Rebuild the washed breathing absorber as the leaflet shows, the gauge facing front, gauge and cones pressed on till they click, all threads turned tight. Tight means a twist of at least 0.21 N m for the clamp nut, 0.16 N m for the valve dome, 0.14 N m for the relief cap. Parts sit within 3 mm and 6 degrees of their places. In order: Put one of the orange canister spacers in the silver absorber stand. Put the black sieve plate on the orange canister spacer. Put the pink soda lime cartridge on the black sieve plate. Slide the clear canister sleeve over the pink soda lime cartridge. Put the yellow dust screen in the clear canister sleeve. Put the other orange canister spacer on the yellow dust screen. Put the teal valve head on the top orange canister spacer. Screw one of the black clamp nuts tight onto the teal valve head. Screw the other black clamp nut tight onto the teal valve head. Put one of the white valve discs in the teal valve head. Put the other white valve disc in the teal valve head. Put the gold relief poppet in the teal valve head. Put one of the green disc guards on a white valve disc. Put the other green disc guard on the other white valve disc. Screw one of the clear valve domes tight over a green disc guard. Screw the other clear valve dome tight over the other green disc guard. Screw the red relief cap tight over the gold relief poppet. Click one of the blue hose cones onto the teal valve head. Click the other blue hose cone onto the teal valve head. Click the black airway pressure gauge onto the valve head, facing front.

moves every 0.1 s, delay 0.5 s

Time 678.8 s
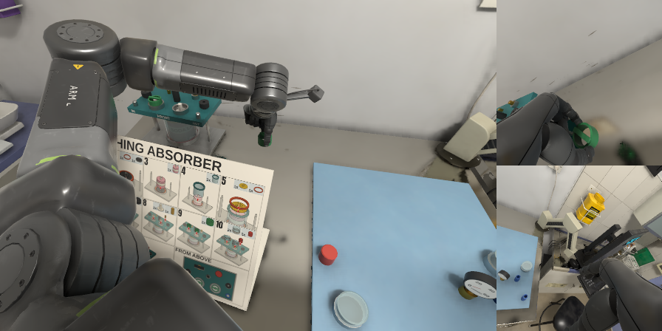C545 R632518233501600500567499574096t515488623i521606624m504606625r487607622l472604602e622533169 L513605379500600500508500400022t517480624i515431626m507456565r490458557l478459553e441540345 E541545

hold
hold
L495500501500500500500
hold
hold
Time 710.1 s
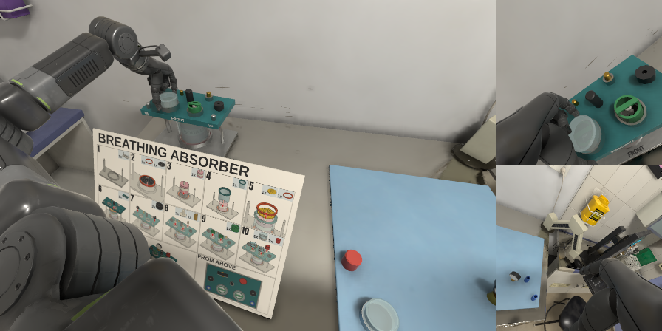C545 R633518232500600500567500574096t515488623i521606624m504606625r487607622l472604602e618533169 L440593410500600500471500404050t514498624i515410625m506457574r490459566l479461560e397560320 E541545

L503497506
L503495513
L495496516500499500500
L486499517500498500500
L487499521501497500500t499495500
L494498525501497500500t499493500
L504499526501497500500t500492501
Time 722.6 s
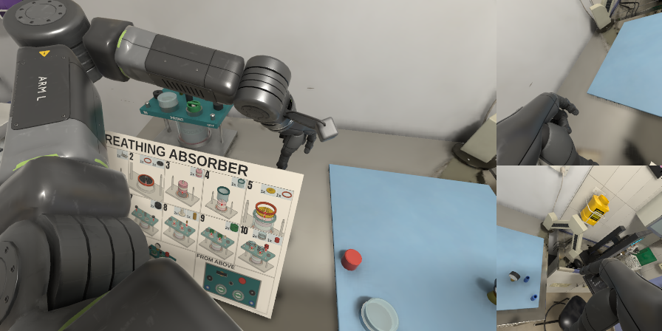C545 R633518232500600500567500574096t515488623i521606624m504606625r487607622l472604602e618533170 L528593340499600500428499431056t515502625i515405626m506457574r490460566l478461560e432533342 E541545

L520504451500504499500e555490491
L518504450500504499500e555492487
L517505449500505500500e555493483
L516506450499505500500e554496479
L515509455499504500500e550500478
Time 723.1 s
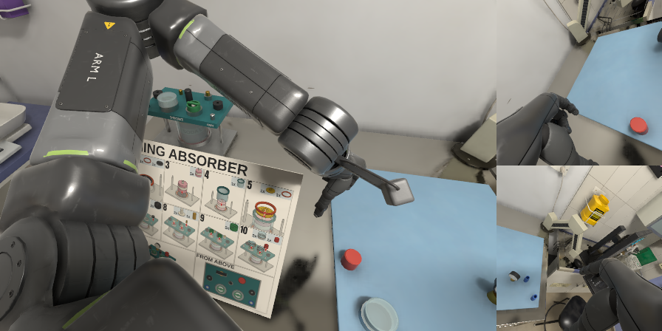C545 R633518232500600500567500574096t515488623i521606624m504606625r487607622l472604602e617533170 L543596315499600500423499436056t515502625i515405626m506457574r490460566l478461560e460523344 E541545

L513513460500503500500
L510521467500503499500
L507527475
L504534484
L502535492e524523491
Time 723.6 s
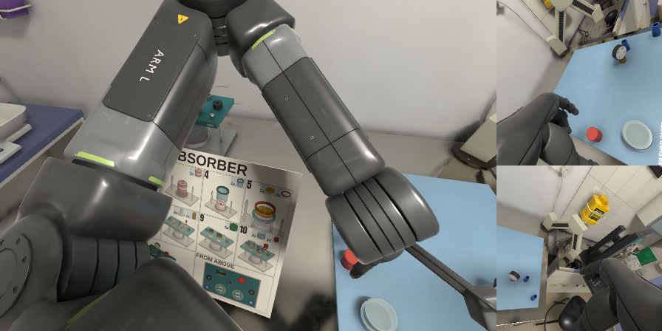C545 R633518233500600500567500574096t515488623i521606624m504606625r487607622l472604602e617533170 L553599288499600500418499443056t515502625i515405626m506457574r490460566l478461560e490519336 E541545

L500531496
L499521499
L498511500
hold
hold
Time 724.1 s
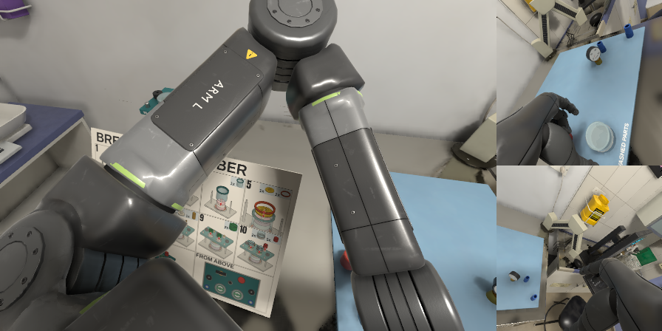C545 R632518233500600500567500574096t515488623i521606624m504606625r487607622l472604602e617533170 L557614274499600500416500445056t515502625i515405626m506457574r490460566l478461560e511526326 E541545

hold
hold
hold
L498499501
hold
hold
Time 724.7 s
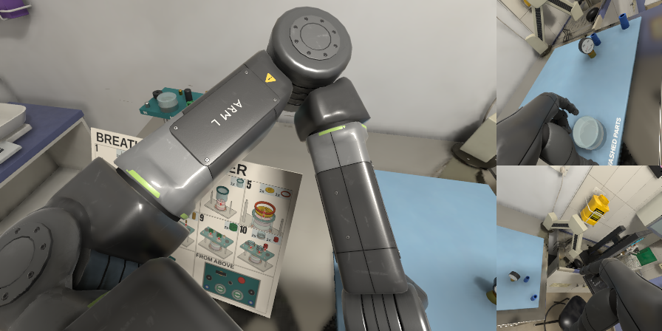C545 R632518233500600500567500574096t515488623i521606624m504606625r487607622l472604602e617533170 L557622273500600500416500445056t515502625i515405626m506457574r490460566l478461560e516534325 E541545

L499499501
hold
Re500498495 L500500501t500499500i500502500
L503505503t500496500i500504500e502510504
L506510505500499500500e500523509
L504515505i500504500e498533511
L502513503t500497500i500504500e498528509
L500509501t500497500i500504500e499519505
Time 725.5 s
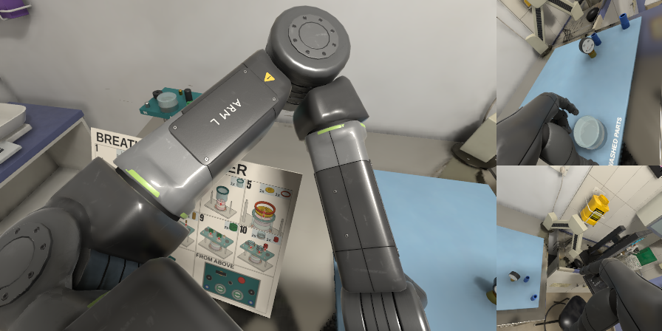C545 R632518233500600500567500574096t515488623i521606624m504606625r487607622l472604602e617533170 L557622273500600500416500445056t515502625i515405626m506457574r490460566l478461560e516534325 E541545

Li500504500e501506500
Lt500497500i500504500
Lt500497500i500504500
Li500504500
Lt500497500i500504500
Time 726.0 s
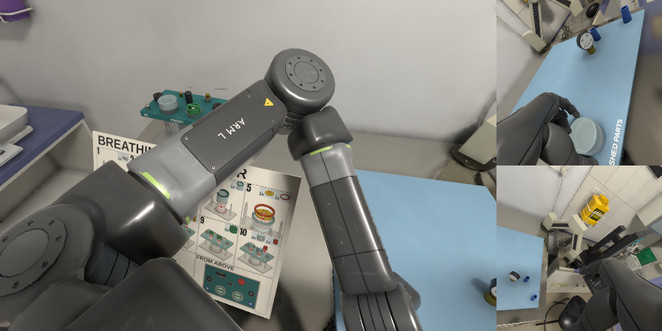C545 R633520233500600500567500574096t515488623i521606624m504606625r487607622l472604602e617534169 L559630275499600500417499444048t516497625i515412626m506457574r490460566l478461560e515546329 E541545

Li500504500
Lt500497500i499500500
L499499500500501500500t499497500
Li500498500
Lt500497500
Lt500497500
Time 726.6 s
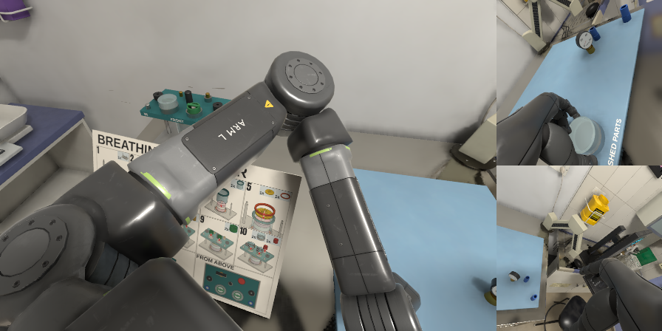C545 R633519233500600500567500574096t515488623i521606624m504606625r487607622l472604602e617533170 L560629275500600500417500445040t516493625i515418626m506457574r490460566l478461560e515547329 E541545

Lt500496500
Lt500496500
Lt500499500i500502500
Lt500495499i500507499m500500498r500500498l501500499
Lt501492499i501511499m500500497r500500497l501500497
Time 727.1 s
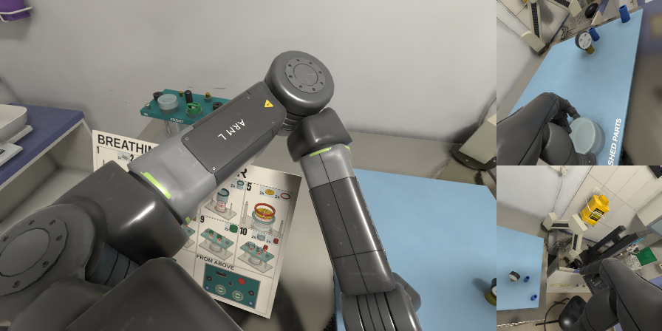C545 R633519233500600500567500574096t515488623i521606624m504606625r487607622l472604602e617533170 L560629275499600500416500445037t515489625i515418626m506457574r490460566l478461560e515547329 E541545

Lt501491499m500500497
Lt501489499i501510499m500500497r500500497l501500497
L499496500t500489499m500500497r500500497l501500498
L498487500m500500497l500500498
L498476503m500500497r500500497l500500498
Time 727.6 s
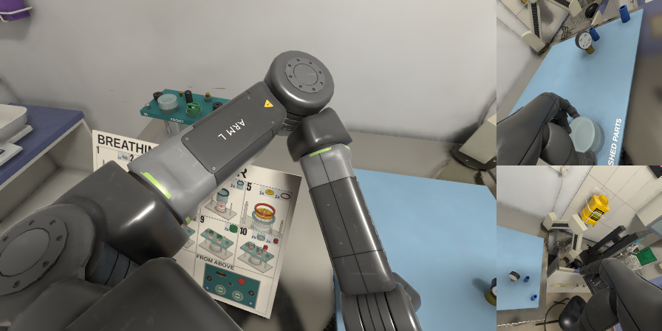C545 R633519233500600500567500574096t515488623i521606624m504606625r487607622l472604602e617533170 L560629275499600500416500445034t515487625i515419625m506457573r490460565l479461559e515547329 E541545

L496465510500497500500
L494460520500493500500m500500497r500499497l500499498e479471510
L490466533500489500500e470474516
L487476544500486500500m500500497l500499498e464482519
L484484549500484500500e462490519
